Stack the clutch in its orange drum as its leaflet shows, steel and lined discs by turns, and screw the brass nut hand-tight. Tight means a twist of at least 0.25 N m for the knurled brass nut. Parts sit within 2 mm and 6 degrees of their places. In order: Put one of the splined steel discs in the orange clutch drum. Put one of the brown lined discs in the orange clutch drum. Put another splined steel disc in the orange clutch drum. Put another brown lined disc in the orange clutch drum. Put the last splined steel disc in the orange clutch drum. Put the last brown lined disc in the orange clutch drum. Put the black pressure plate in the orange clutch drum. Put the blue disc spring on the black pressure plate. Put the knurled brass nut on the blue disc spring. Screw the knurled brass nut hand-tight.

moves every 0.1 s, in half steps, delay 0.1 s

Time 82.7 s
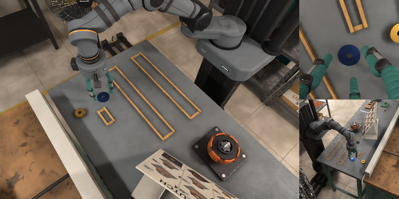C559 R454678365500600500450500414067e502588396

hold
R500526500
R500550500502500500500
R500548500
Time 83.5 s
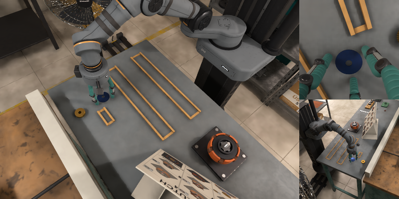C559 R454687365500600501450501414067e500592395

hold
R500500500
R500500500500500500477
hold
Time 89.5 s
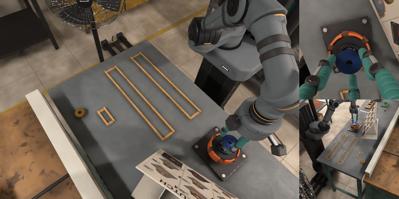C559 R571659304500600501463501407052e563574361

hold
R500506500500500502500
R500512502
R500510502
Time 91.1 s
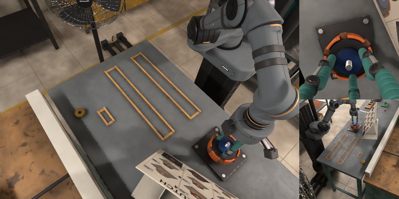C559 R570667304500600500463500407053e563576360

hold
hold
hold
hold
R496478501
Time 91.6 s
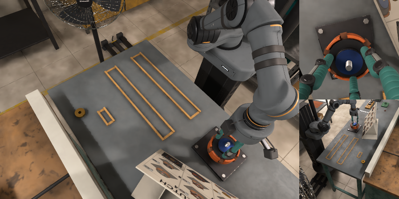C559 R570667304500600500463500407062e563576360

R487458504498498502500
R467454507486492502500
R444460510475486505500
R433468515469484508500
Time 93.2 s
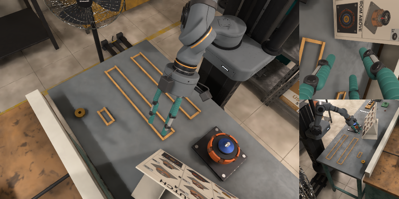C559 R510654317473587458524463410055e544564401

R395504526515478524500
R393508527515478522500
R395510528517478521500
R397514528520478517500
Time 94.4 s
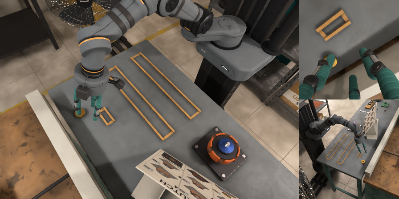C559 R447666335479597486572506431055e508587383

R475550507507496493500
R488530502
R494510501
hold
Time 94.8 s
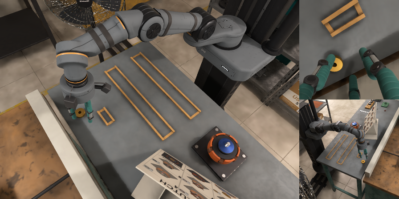C559 R441677337487599492576505435055e499601376

hold
hold
hold
R500500500 B500498500
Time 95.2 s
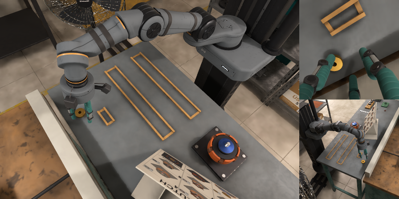C559 R440677337486599492576505435055e499601377

B500488500
R500500500500498500500 B500476500
B500472500
B500480500
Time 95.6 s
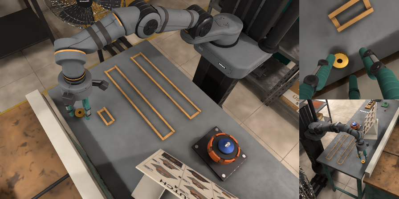C559 R437677342486599492576506435055e496601380

hold
hold
hold
hold
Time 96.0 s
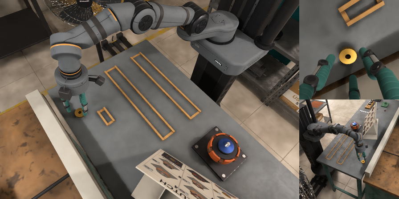C559 R435677344486599492576505436055e493601385

hold
hold
hold
hold
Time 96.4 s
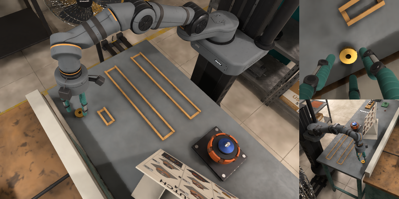C559 R434677344486599492576505435055e493601384

hold
R496526499
R494550501500500498500
R494548501
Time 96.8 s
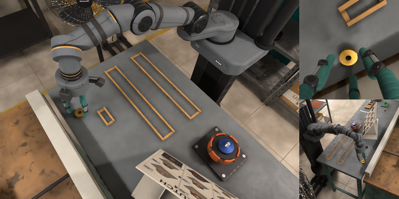C559 R434680345487599492576505435055e492602384

R496528499
R498512498
R500506498
hold
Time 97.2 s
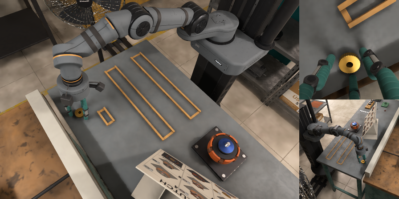C559 R433686344487599492576505435055e491606384

hold
hold
R500500500500500500476
hold
hold
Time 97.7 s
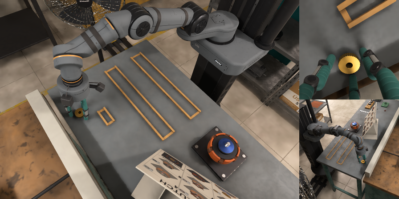C559 R433686344487599492576505435053e491606384

hold
hold
hold
hold
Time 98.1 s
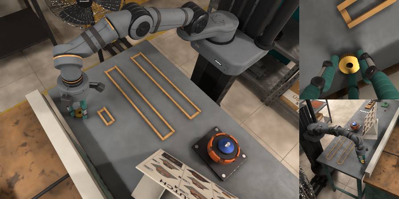C559 R433686344487599492576505435041e491606384

R500494500
R500486500
R502474502
R502470502
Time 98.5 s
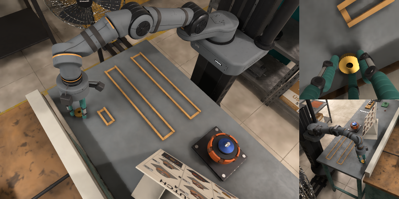C559 R433684344487599492576505435041e491605384

R502478500
hold
hold
hold
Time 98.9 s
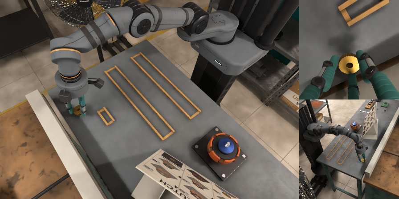C559 R434681344487599492576505435041e492603384

R502478500
R508452499498498502500
R525428493495494505500
R544420488492490511500
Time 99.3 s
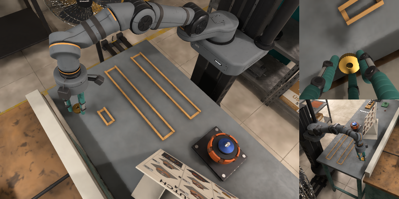C559 R435674344486599491577505436041e493601384

R561428482489486519500
R572442478487482522500
R580458475485480522500e580430560
R586470474485478520500
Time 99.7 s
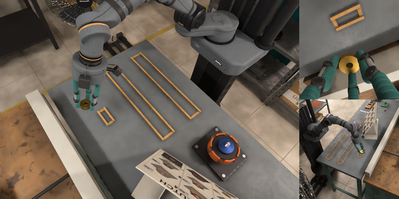C559 R448659339472594480582513445041e508580394

R593480473487476518500
R597486469490474515500
R599492468492474511500
R601496470497474508500
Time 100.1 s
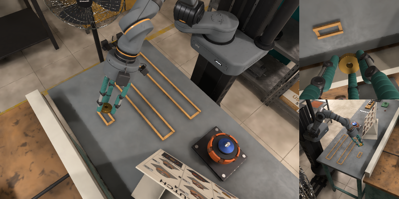C559 R469655333464586465589520459041e524570405

R601498470501472504500
R601500470504472501500
R601502470504474499500
R601500470502474498500
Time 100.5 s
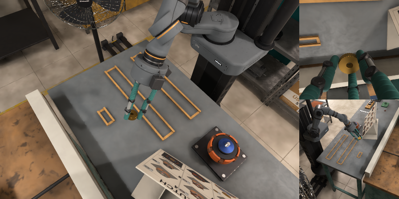C559 R491655326469585458595524478041e533566407

R603500470502472498500
R603500470502472500500
R601502468502472500500
R601502468502472500500
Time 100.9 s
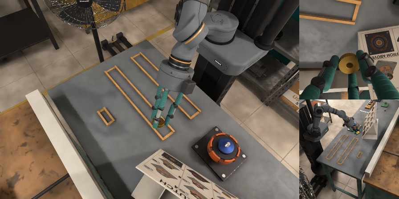C559 R514655320478586454597524498041e539564406

R603502470504472499500
R603502472506472497500
R601502472513474496500
R601502472517474494500
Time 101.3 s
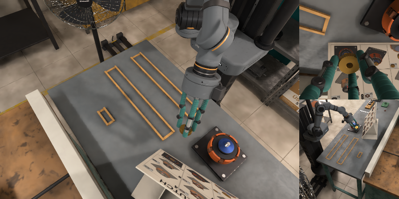C559 R537655313488588454595523520041e545564401

R599504473521474495500
R594506475525474495500
R586504478527478498500
R577506481527480498500
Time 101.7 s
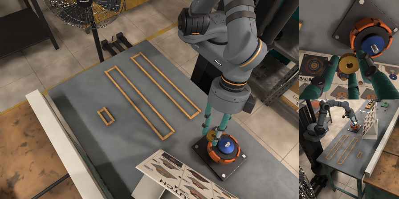C559 R558656307499595470590514541041e551566388

R563508485522484499500
R544508490516490498500
R521504495508496499500
hold
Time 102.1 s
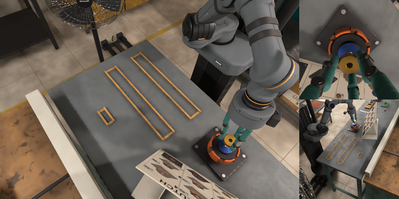C559 R570658304503599486585505552041e559571372

hold
hold
hold
R502504500498500500500
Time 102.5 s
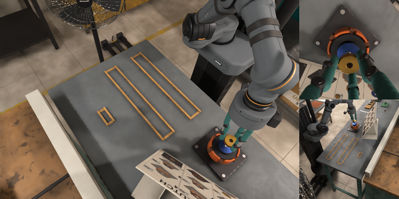C559 R570658304503599485585505552041e558571372

R502508500498500498500
R500506502498500498500
R498504500
R500508500
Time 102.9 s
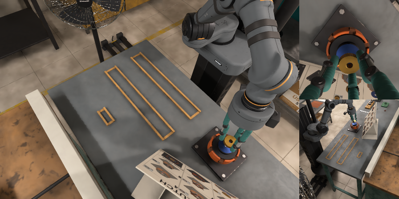C559 R570659304504599484585505552041e558571373

R502512500
R500514500
R500516500
R500512500
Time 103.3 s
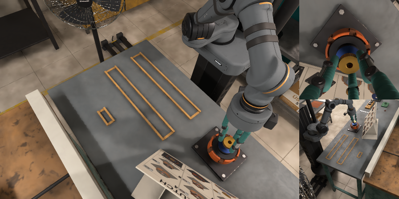C559 R570662304504599484585505552041e558572372

R500506500
hold
hold
R500502502500500500514
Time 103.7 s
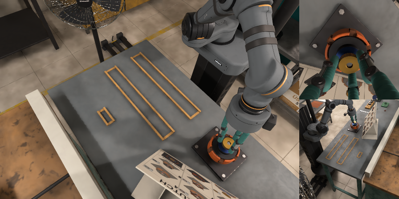C559 R570663304504599484585505552041e558572372

hold
hold
hold
hold
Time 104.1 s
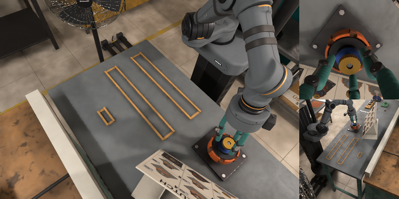C559 R570663305504599484585505552055e558572372

hold
R500500498504500501500
R500500498514500504500
R503502496520500505500
R503502494522502505500
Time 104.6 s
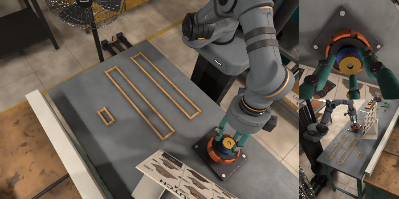C559 R570663305503599489585504552055e559573369

R501502496516502504500
hold
R500500502502500500500
hold
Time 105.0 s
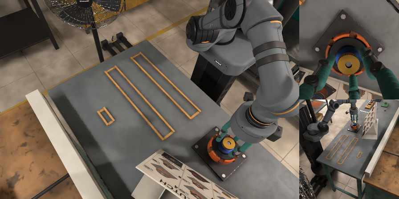C559 R571664304500600500586500552055e562576361

R500500500500500500476
hold
hold
hold
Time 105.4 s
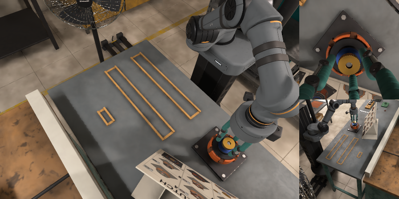C559 R571664304500600500586500552051e562577361

hold
hold
hold
hold
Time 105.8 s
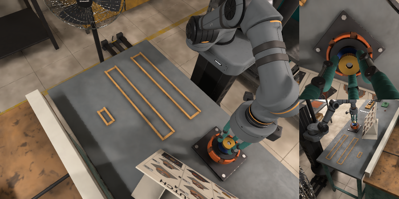C559 R570664304500600500586500552040e562576361

R502500498500524500500
R500500498500568500500
R500500498500598500500e496506501
R500500498500608500500
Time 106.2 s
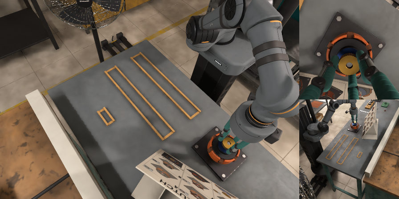C559 R571664304500600500596500530040e562576361

R500500498498610500500
R500500498500608500500
R500500498500608500500
R500500498498608500500
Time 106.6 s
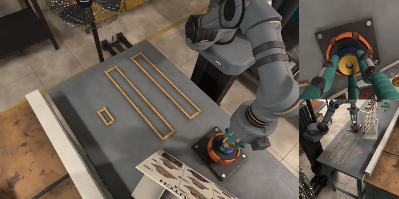C559 R571664304500600500586500450040e562577361

R500500498500608500500
R500500498500608500500
R500500500498610500500
R500500500500610500500
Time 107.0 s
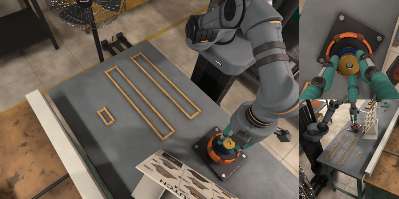C559 R571664304500600500521500402040e562577361

R500500500500608500500e498506502
R500500500500608500500
R500500500500608500500
R500500500500608500500
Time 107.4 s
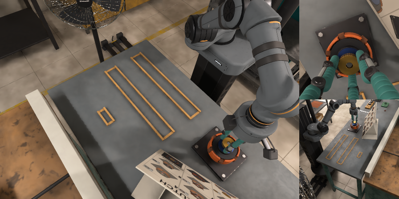C559 R571664304500600500442500419040e562578361

R500500500500584500500
R500500500500540500500
hold
hold
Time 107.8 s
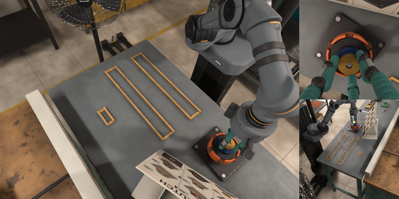C559 R571664304500600500406500465040e562577361

R500500500500500500514
R500500500500500500508
hold
hold
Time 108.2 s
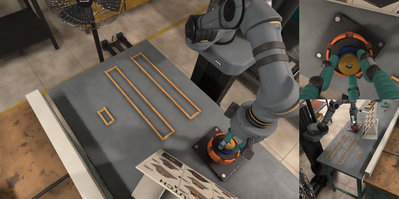C559 R571664304500600500406500465048e562577361

R500500500500492500500
R500500500500454500500
R500500500500414500500
R500500500500394500500
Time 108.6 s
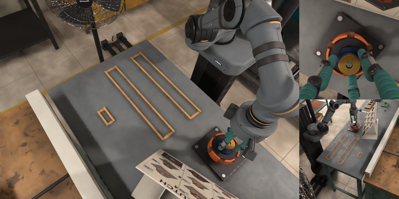C559 R571664304500600500413500451048e562577361

R500500500500392500500
R500500500500392500500
R500500500500390500500
R500500500500390500500
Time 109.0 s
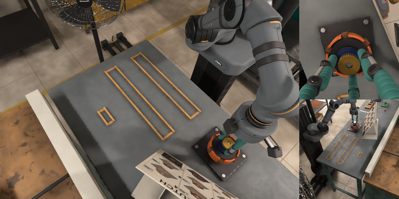C559 R571664304500600500475500403048e562577361

R500500500500392500500
R500500500500392500500
R500500500500392500500
R500500500500392500500
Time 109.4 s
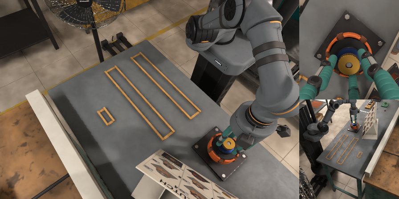C559 R571664304500600500556500417048e562577361

R500500500500392500500
R500500500500392500500
R500500500500392500500
R500500500500392500500
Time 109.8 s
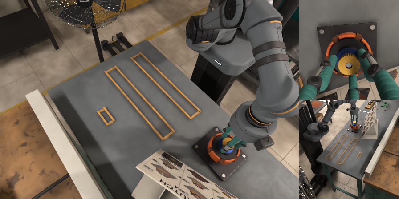C559 R571664304500600500599500485048e562576361

R500500500500392500500
R500500500500390500500e496506501
R500500500500390502500
R498500500500392502500
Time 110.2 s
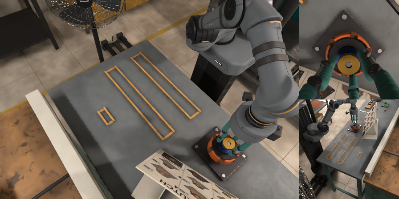C559 R571664304500600500577500563048e562577361

R500500500500392500500
R500500500500392500500
R500500500500392500500
R500500500500392500500
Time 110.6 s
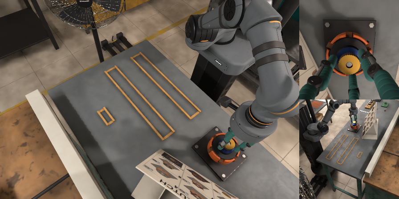C559 R571664304500600500506500600048e562577361

R500500500500392500500
R500500500500392502500
R500500500500398502500
R502500500500436500500
